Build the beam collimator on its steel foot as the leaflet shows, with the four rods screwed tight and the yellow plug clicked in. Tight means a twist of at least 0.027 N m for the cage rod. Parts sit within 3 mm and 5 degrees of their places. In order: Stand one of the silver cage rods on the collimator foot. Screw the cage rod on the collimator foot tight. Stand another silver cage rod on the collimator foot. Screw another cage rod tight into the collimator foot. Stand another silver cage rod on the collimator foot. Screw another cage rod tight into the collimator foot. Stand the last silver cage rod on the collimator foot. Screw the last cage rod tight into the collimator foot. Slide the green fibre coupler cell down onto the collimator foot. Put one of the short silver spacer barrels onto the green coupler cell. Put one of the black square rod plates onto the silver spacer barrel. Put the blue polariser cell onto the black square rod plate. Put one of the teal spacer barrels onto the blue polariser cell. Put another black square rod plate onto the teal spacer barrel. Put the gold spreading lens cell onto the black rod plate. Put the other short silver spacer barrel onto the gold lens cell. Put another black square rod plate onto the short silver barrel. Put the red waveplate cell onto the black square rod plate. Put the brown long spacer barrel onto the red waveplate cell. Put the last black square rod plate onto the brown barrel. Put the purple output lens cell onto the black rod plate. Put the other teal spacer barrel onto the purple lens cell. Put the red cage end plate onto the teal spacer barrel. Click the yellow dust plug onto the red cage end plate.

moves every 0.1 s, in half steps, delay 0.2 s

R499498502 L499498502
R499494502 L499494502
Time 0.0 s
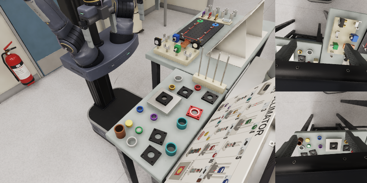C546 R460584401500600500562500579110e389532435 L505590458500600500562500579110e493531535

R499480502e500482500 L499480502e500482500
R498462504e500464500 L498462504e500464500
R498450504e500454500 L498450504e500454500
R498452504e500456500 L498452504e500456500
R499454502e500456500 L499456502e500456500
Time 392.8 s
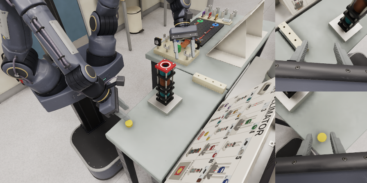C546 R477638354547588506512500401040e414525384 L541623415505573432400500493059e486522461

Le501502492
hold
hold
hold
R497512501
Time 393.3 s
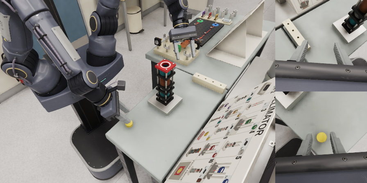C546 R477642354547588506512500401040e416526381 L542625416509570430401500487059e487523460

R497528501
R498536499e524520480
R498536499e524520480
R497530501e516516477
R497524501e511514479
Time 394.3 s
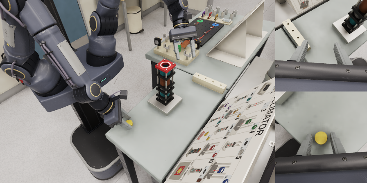C546 R477653354547588506512500401040e421532374 L542625416509570430401500487059e487522460

hold
R497500501500500500460
hold
hold
hold
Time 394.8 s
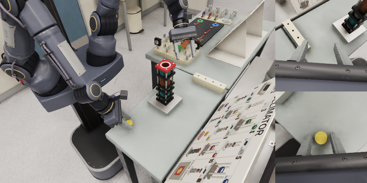C546 R477653354547588506512500401040e421532374 L542625416509570430401500487059e487523461

hold
hold
R498482499
R500462500500498500500
R508442508500492500500 L497498501
R516430513500486500500
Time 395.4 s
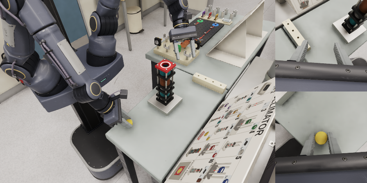C546 R477652354547588506512500401029e421531374 L542625416509570430401500487059e487523461

R528422521500480500500
R539420525500474500500
R543420527500470500500
R543420527500470500500
R540422528500470500500
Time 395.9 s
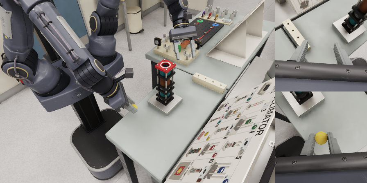C546 R484633358545588513527500404029e416525387 L542625416509570430401500487059e487523460

R540422528501470498500e503500514
R542418529501468498500
R540422528500470500500
R537428525500472500500
R532436522501476498500
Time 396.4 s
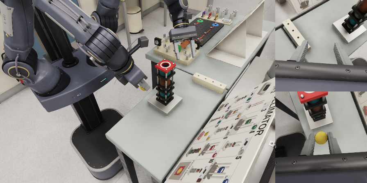C546 R497610366539588526555500417029e415525391 L542625416509570430401500487059e487523460

R525446517501480498500
R520456515500484500500
R512470512500488500500
R506482507
R502492501501498498500
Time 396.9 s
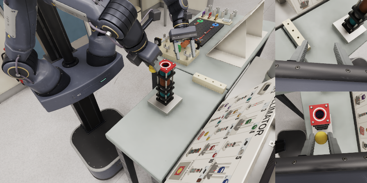C546 R505596371533589532570500429029e418526390 L542625416509570430401500487059e487523460

hold
hold
hold
R506498511
R517500522
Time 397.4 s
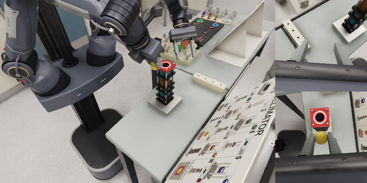C546 R506594371533588533572500430029e419527390 L542625416509570430401500487059e487523460

R525502532
R529502534
R527502533
R524502530
R516508520
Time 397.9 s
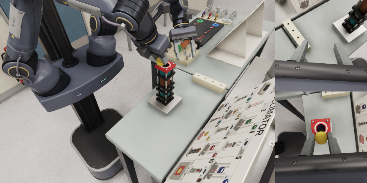C546 R512595378533588533572500430029e423529392 L542625416509570430401500487059e487523460

R509516510
R500514504
R497510501
hold
hold
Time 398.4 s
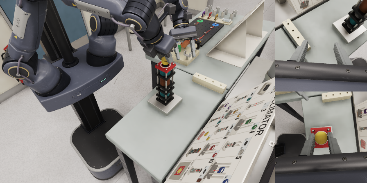C546 R516598382533588533571500430029e426531394 L542625416509570430401500487059e487523460

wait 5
R496500498
R496502498
R496504498
R497506501
R497506501
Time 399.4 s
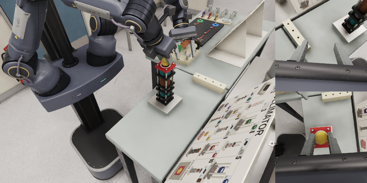C546 R516599381533588533572500430029e426532394 L542625416509570430401500487059e487523460

R496506500
R496506500
R496504498e507504505
R498502499
R497498501
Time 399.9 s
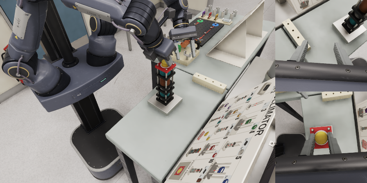C546 R516601381533588533572500430029e426532394 L542625416509570430401500487059e487523460

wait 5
R496500498
R496502498
R496504498
R496506498
R496508498
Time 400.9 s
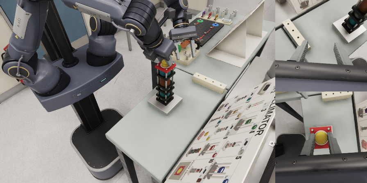C546 R516601381533588534572500430029e427532394 L542625416509570430401500487059e487523460

R496510498
R498512499
R498512499
R496512498
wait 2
R496506498
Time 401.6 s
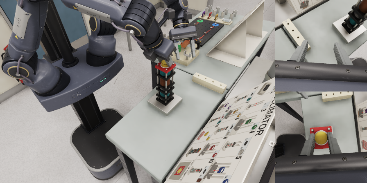C546 R516601382534588534572500430029e427532394 L542625416509570430401500487059e487523460

R496500498499502502515
R496498498
hold
hold
hold
R497498501
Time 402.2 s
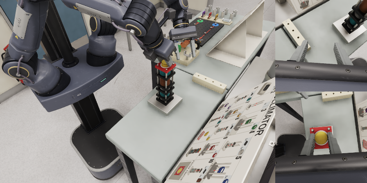C546 R516601381533588534571500430035e427532394 L542625416509570430401500487059e487523460

hold
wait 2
R493484497
R487470490
R476454479
R468448469
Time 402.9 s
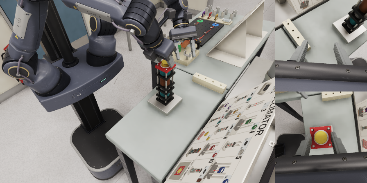C546 R515600381533588533571500430044e426532394 L542625416509570430401500487059e487523460

R462448462
R460456461
R464464467
R472472473
R481482483
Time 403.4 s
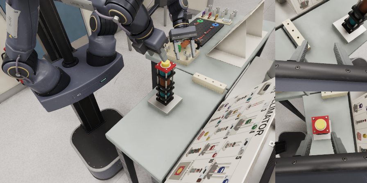C546 R508588373533588533571500430044e419527390 L542625416509570430401500487059e487523460

R487488490
R491494496
hold
hold
hold
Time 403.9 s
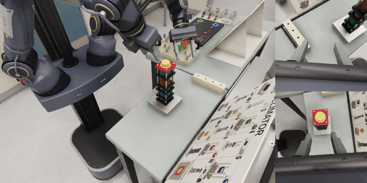C546 R503584369533588533571500430044e416525389 L542625416509570430401500487059e487523460

hold
hold
hold
hold
hold
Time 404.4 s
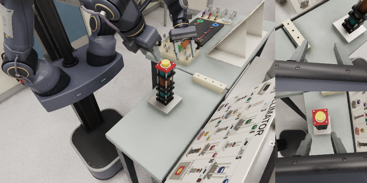C546 R503584369533588533571500430044e416525389 L542625416509570430401500487059e487523460

hold
hold
hold
hold
hold
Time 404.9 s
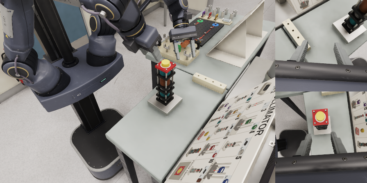C546 R503584369533588533571500430044e416525389 L542625416509570430401500487059e487523460

done
